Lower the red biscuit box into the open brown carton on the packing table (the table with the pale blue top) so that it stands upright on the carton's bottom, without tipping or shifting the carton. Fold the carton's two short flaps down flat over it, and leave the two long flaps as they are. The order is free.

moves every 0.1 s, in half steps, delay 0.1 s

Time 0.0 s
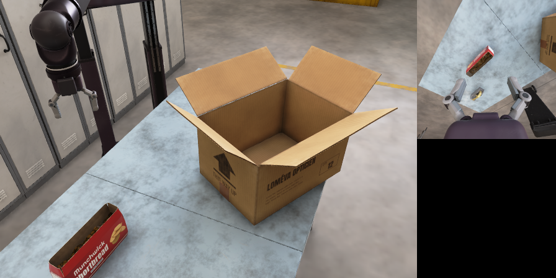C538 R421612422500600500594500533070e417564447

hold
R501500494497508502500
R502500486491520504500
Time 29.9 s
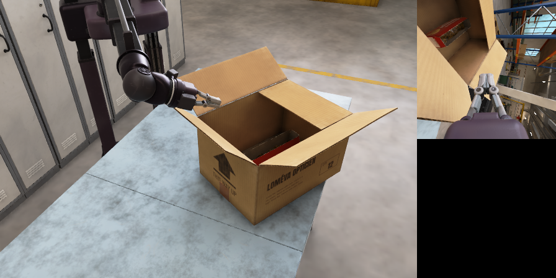C538 R498619438587542525540409511000e448598450

R420506444498510504500
R433526452496508518500
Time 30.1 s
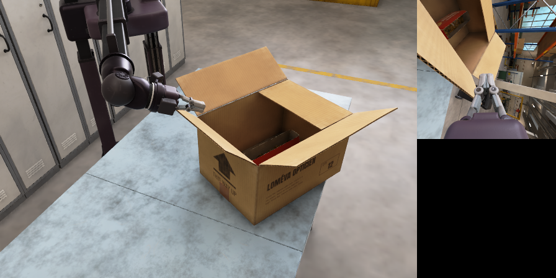C538 R488617432590539520538408508000e438598446

R459542470495504528500
R485550489493498535500
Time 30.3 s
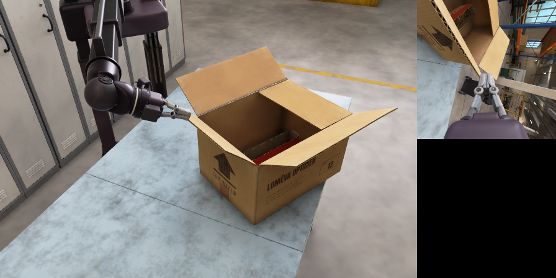C538 R481620426588544517543410509000e432598442

R514548509492494533500
R537536525494492526500
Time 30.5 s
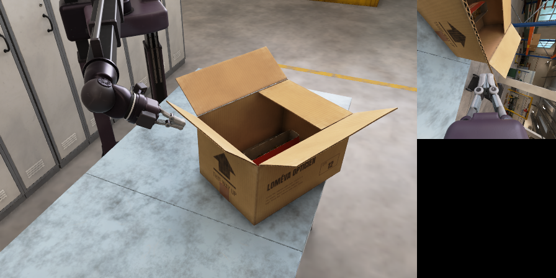C538 R479625425582555516554416511000e433598441

R563508543500492507500
R578484554505490489500
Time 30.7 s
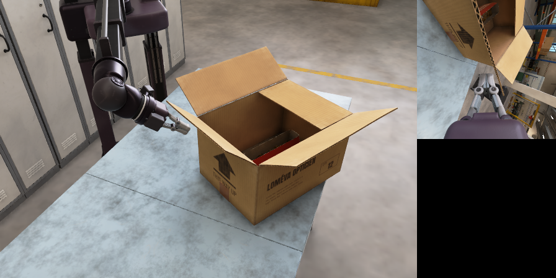C538 R482629427576563517561422514000e439598443

R586480561503488488500
R590490563501488494500
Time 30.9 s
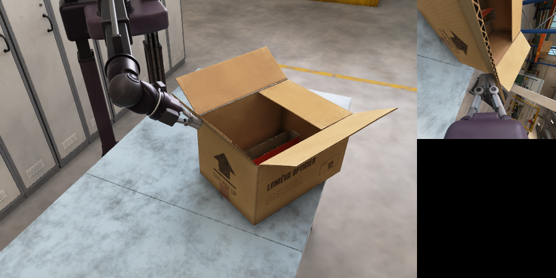C538 R491628433577560521558420515000e446598447

R592502562498486501500
R589512562496486508500
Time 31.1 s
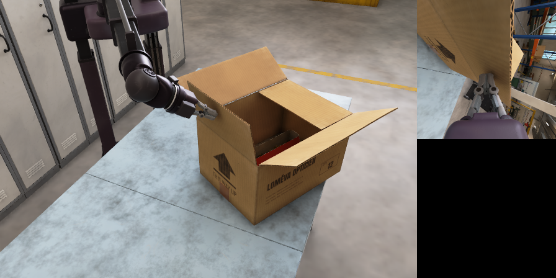C538 R500627440578558525556419517000e454598451

R578526554493486517500
R565536547490486527500
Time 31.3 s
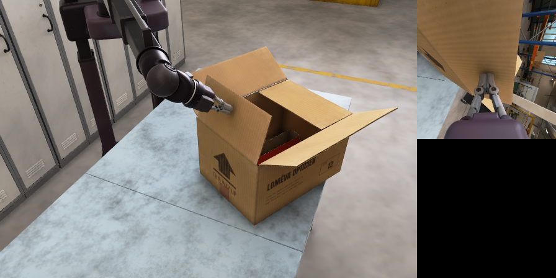C538 R510628446575561528557420522000e464598456

R551542533486486532500
R535542522485488533500
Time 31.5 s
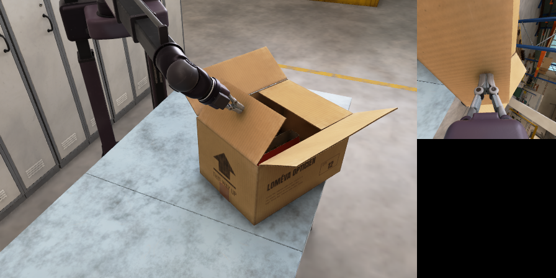C538 R517632452567568529563427527000e474598460

R523538515485490533500
R517536513483492534500
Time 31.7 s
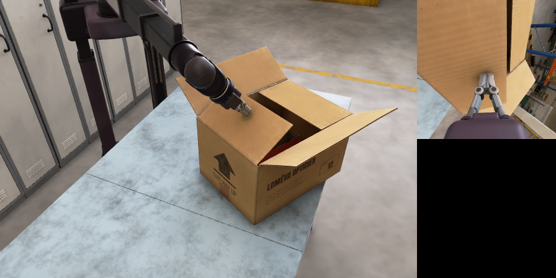C538 R521636454557578528570437535000e482598463

R511532509483492534500
R509528506482490533500
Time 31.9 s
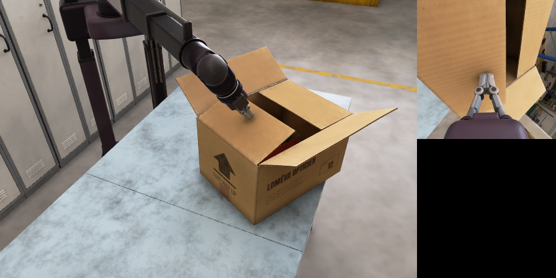C538 R523640455546586524576448540000e488598465

R508524504482490533500
R508520504481492531500
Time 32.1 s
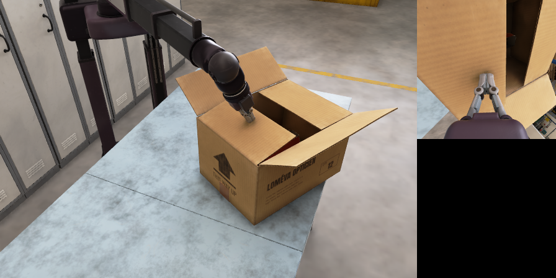C538 R524643456534592520580461546000e494598468

R507514503481492531500
R505510504479492530500
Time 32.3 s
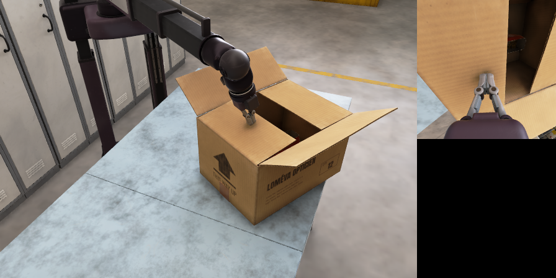C538 R525645457522596514582474551000e500598471

R505508504483492527500
R505504504485494523500
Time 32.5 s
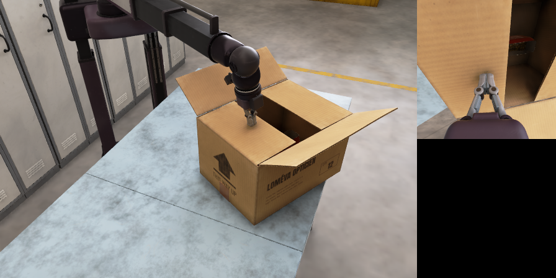C538 R525646457511599507582487555000e505598474

R501500502491496514500
R500500500
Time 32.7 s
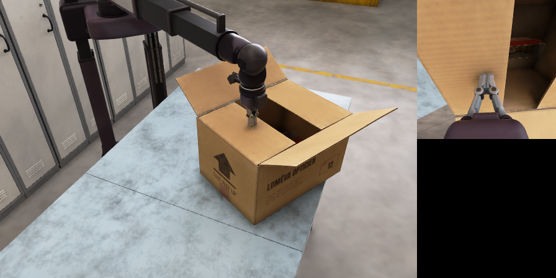C538 R526647457502600502582497558000e510598477

hold
hold
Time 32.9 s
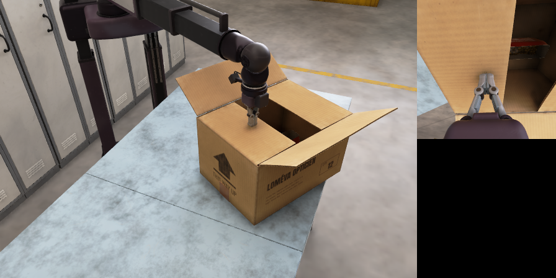C538 R526647457500600500581500558000e511598477

R500500500
R500492500e501492502
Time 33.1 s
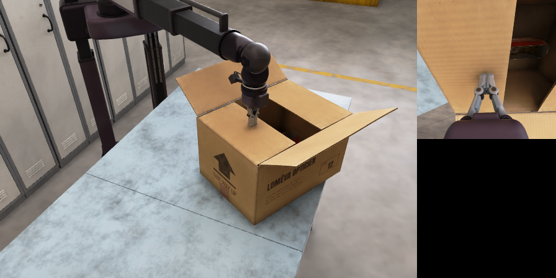C538 R526647457500600500581500558000e511598477

R500476500e501476502
R500460500e501462502
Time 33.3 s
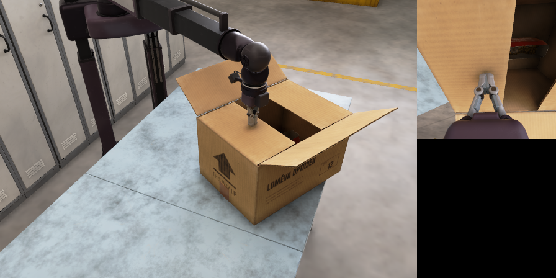C538 R526646457500600500581500558000e511598477

R500448500e501456502
R500440500e501454502
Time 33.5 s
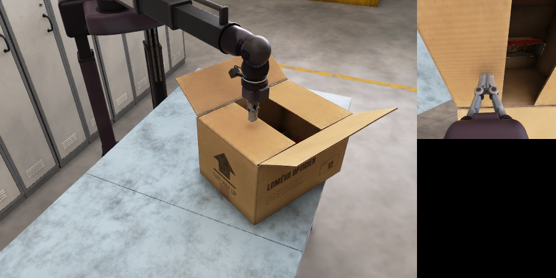C538 R526641457500600500581500558000e511594477

R500442500e501456502
R500442500e500456503
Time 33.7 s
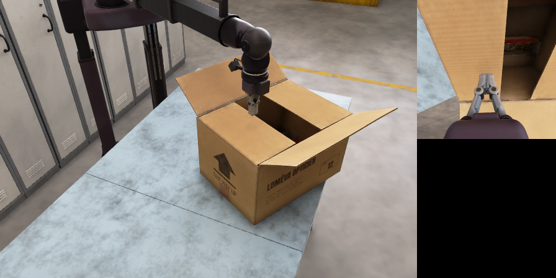C538 R526636457500600500581500558000e511588477

R500442500e501456502
R500442500e501456502
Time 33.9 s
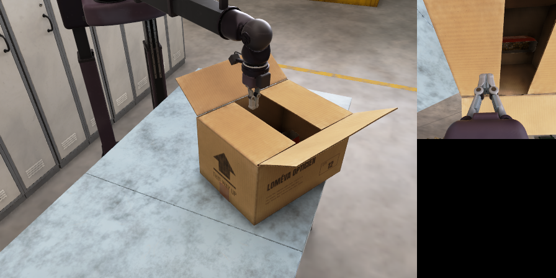C538 R526631457500600500581500558000e511583477

R500446500e501456502
R500458500e501458502
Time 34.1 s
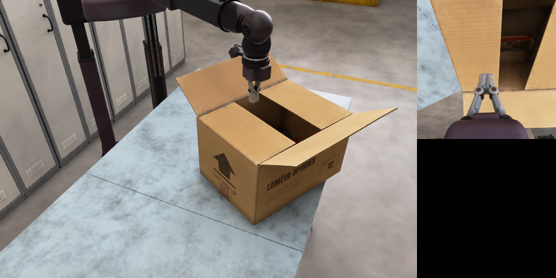C538 R526626457500600500581500558000e511578477

hold
hold
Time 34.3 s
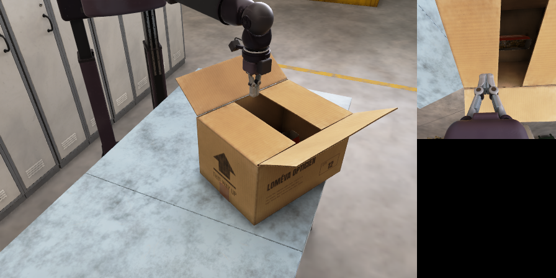C538 R526622457500600500581500558000e511574477

R500502500
hold
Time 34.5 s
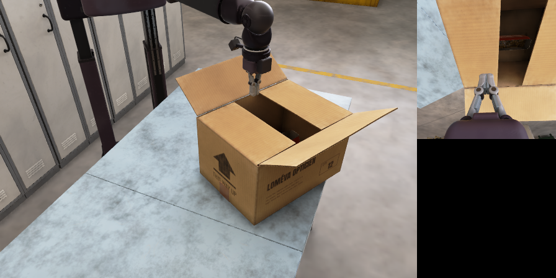C538 R526622457500600500581500558000e511573477

hold
R500500500500500500540
R500500500498500501540
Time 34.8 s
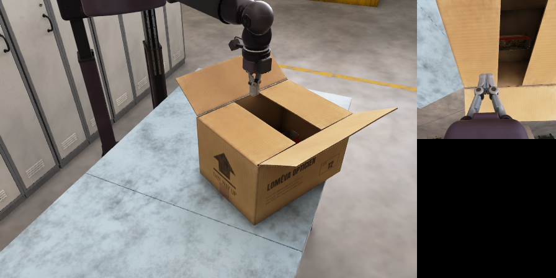C538 R526622457500600500581500558000e511573477

R500500500498500501540
R500500500500500500540
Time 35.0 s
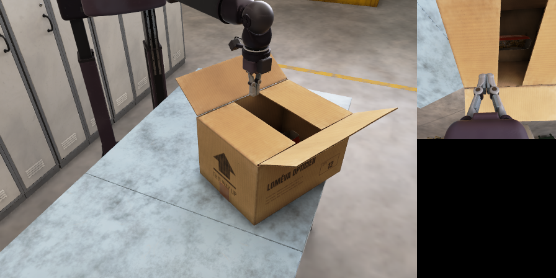C538 R526622457500600500581500558004e511573477

R500500500500500500540
R500500500500500500540
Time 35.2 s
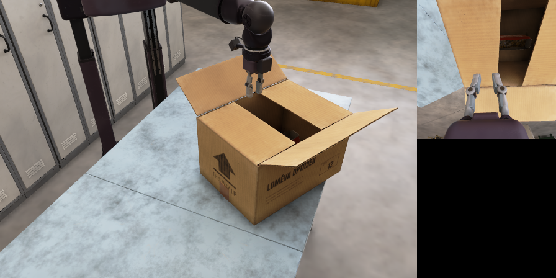C538 R526622457500600499581501558027e511573478

R500500500500500500529
hold
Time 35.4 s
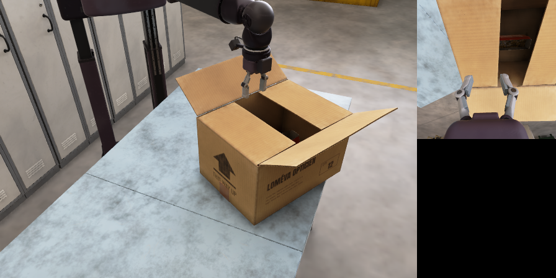C538 R526622457500600499581501558054e511573478

hold
hold
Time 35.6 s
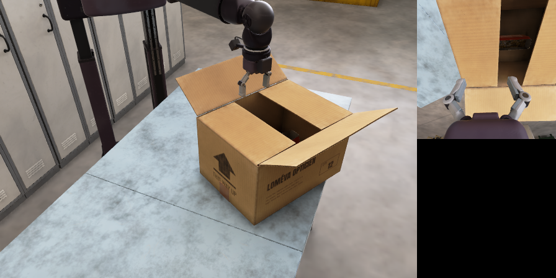C538 R526622457500600499581501558070e511573478

hold
hold
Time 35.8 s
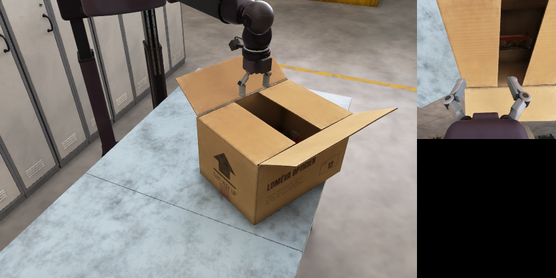C538 R526622457500600499581501558070e511573478

hold
hold
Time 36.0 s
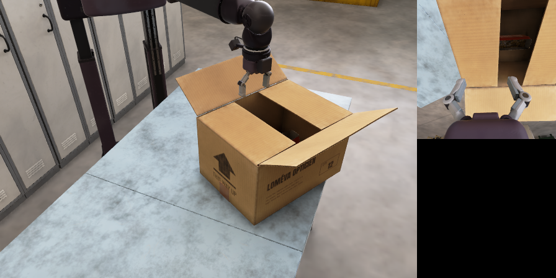C538 R526622457500600499581501558070e511573478

hold
hold
